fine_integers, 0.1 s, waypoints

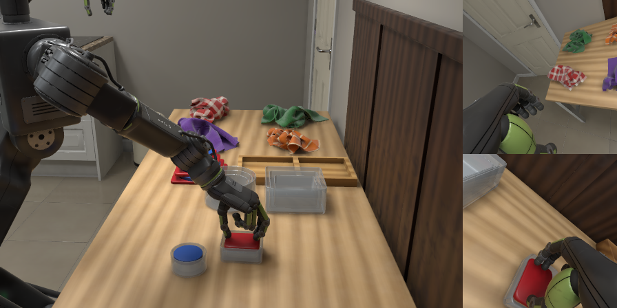R 263 -561 50, 1 -3 -100, 71 -70 3, 46, tips 11 17 124, 24 78 125, 6 78 126, -10 40 66, -21 39 60. L 396 371 446, 0 0 -100, -100 0 0, 55, tips 15 -12 124, 21 -82 126, 4 -82 125, -12 -83 122, -27 -84 109. Base. Camera -322 -1259 591, 58 73 -37, 78 -62 0
26287,-56132,4967,28694,11949,4,4634,1128,1662,12390,2387,7780,12534,605,7812,12578,-973,3981,6623,-2094,3870,5972,39569,37131,44617,22203,-22212,13,5495,1501,-1185,12414,2095,-8191,12571,413,-8169,12540,-1241,-8268,12163,-2741,-8437,10923,0,0,0

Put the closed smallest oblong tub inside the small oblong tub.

26571,-55609,4582,28671,11827,100,4686,1568,1565,12418,2386,7790,12555,590,7759,12546,-985,3988,6628,-2070,3858,5962,39639,37043,44620,22203,-22208,-7,5491,1527,-1215,12438,2094,-8175,12570,411,-8147,12538,-1243,-8250,12161,-2797,-8502,10945,23,17,4
